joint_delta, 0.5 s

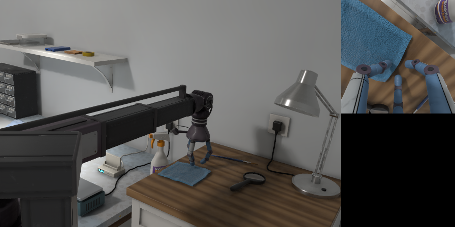R joints 46 196 196 0 -90 -5, 624 -600 180, 0 0 -100, 75 -66 -1, 35, tips 0 -26 147, 22 13 146, -22 13 146. Torso joints 696. Camera -635 -247 757, 94 -18 -29, -17 -98 6

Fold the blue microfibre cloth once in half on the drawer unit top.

R500500500500500500500t500500500i500500500m500500500 T483
